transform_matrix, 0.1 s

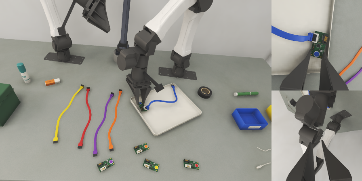R 232 -31 282, -2 84 -54, -71 -39 -59, 21. L 314 124 26, 24 1 -97, 45 -89 11, 24. Camera 793 104 570, -70 -1 -71, -10 99 9
right matrix: 0.705 -0.709 -0.017 0.232 -0.371 -0.389 0.843 -0.031 -0.604 -0.589 -0.537 0.282; gripper: 0.021
left matrix: 0.859 0.450 0.243 0.314 0.463 -0.886 0.006 0.124 0.218 0.107 -0.970 0.026; gripper: 0.024

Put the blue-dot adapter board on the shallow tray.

left matrix: 0.863 0.452 0.225 0.309 0.451 -0.891 0.060 0.117 0.227 0.049 -0.973 0.025; gripper: 0.019
